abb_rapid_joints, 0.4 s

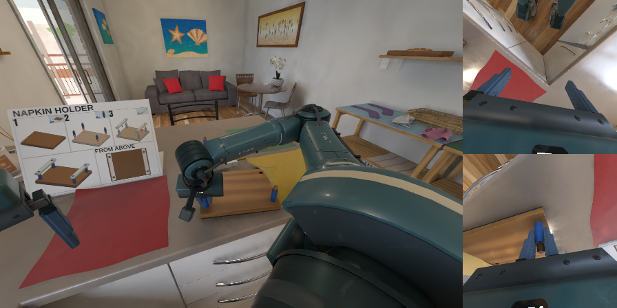R joints 93 65 -97 134 -110 95 -65, 374 -279 950, 24 -25 -94, 72 69 0, 16. L joints 108 23 -81 109 112 -100 89, 350 40 1105, 0 0 -100, 0 100 0, 110. Torso joints 385. Base. Head -49 33. Camera 87 -67 1334, 55 -64 -54, -76 -65 0
T_ROB_R: MoveAbsJ [92.6,64.5,-96.6,134.0,-110.4,95.2,-64.7], vmax, fine, tool0;
T_ROB_R: g_MoveTo 16.4;
T_ROB_L: MoveAbsJ [108.2,23.4,-80.7,109.1,111.6,-99.6,89.1], vmax, fine, tool0;
T_ROB_L: g_MoveTo 110.0;
Set_torso [385.5];
Set_base [0.0,0.0,0.0];
Set_head [-49.1,32.6];

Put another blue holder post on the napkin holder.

T_ROB_R: MoveAbsJ [91.0,64.4,-97.5,133.4,-111.8,93.7,-64.8], vmax, fine, tool0;
T_ROB_R: g_MoveTo 0.0;
T_ROB_L: MoveAbsJ [108.2,23.2,-80.7,108.7,111.6,-99.7,88.8], vmax, fine, tool0;
Set_torso [384.5];
Set_base [0.0,0.1,0.0];
